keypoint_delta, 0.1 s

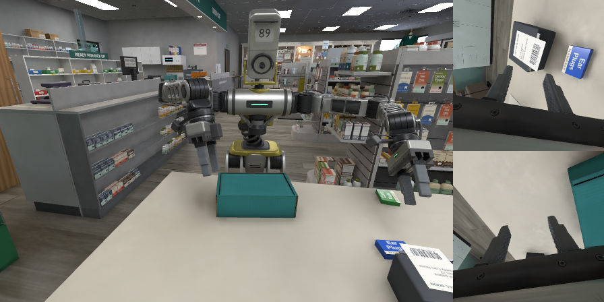R -41 247 534, 19 93 -32, 26 26 93, 60. L 442 280 454, -18 64 -75, 15 77 62, 49. Base. Camera 446, 0 35 94, 100 0 0

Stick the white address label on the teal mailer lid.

R500500500500500500500500500 L498521492 B500500500
